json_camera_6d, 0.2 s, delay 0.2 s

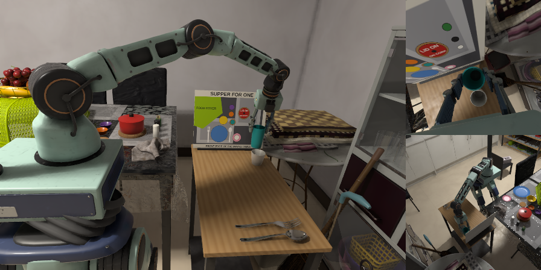R 250 -30 1030, -7 72 69, 100 5 5, 55. Base. Camera 1248, 6 -91 -41
{"arm": {"position": [0.250, -0.030, 1.030], "rotation": [-0.001, -0.689, 0.725, 0.997, 0.052, 0.050], "gripper": 0.055}, "base": [0.000, 0.000, 0.000]}

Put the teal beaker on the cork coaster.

{"arm": {"position": [0.249, -0.032, 1.029], "rotation": [0.000, -0.689, 0.725, 0.997, 0.053, 0.051], "gripper": 0.043}, "base": [0.000, 0.000, 0.000]}
